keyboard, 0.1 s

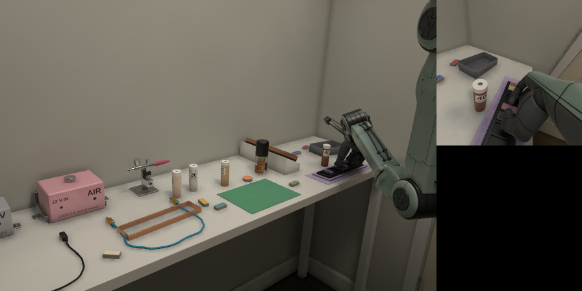R 486 482 1289, -21 94 27, 80 1 60, 4, tips 23 39 129, 24 70 131, 8 54 76, -13 52 68. Base. Camera 1280, 1 31 95, 100 -3 0

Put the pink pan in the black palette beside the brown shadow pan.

-
